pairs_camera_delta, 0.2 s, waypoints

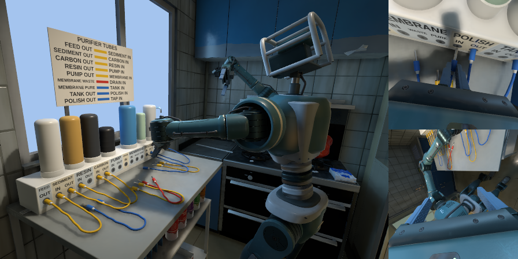R 159 -245 1090, -31 81 -50, 20 57 80, 110. L -221 143 1080, -48 78 39, 42 -19 89, 12. Base. Camera 431, 4 -98 -22

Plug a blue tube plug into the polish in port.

R: position x=+0 y=+0 z=+0 | L: position x=-11 y=-1 z=+4 rotation rx=-0.3 ry=+0.1 rz=-0.6 grip=-11 | base forward=+0 left=+0 turn_left=+0.0
